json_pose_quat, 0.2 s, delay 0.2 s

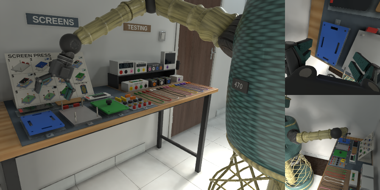R 785 -360 113, 34 23 -91, -75 -52 -41, 112. Base. Camera 487 412 349, -10 -95 -29, -99 10 3
{"arm": {"position": [0.785, -0.360, 0.113], "rotation": [0.184, -0.865, 0.456, -0.099], "gripper": 0.112}, "base": [0.000, 0.000, 0.000]}

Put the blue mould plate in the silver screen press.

{"arm": {"position": [0.778, -0.358, 0.083], "rotation": [0.185, -0.867, 0.452, -0.097], "gripper": 0.054}}
